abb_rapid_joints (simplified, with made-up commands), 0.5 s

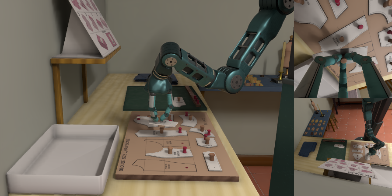R joints -85 29 92 -41 -109 -114, 181 445 97, -3 2 -100, -100 -4 3, 8, tips 0 -12 152, 12 7 152, -10 6 152. Torso joints 673. Base. Camera -716 971 455, 85 -46 -27, -47 -88 0
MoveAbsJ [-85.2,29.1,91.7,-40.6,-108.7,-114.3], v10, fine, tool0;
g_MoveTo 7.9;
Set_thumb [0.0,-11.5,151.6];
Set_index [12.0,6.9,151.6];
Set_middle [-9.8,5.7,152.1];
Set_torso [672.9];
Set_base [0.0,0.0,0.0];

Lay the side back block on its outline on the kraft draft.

MoveAbsJ [-93.7,23.8,94.8,-40.7,-104.3,-119.0], v150, fine, tool0;
g_MoveTo 0.0;
Set_thumb [0.0,-3.1,147.0];
Set_index [0.5,0.8,145.0];
Set_middle [1.2,-1.4,145.9];
Set_base [-0.1,0.0,0.0];
